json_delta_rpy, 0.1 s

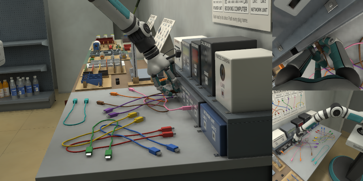R 731 380 47, 48 0 -88, -88 -1 -48, 41, tips 0 28 100, 18 -6 146, 14 23 149, -16 25 149, -20 -5 148. Base. Camera 522 -1011 379, 4 97 -23, 100 -6 -7

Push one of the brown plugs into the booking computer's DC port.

{"arm": {"position": {"x": -5.0, "y": -0.4, "z": 3.0}}}
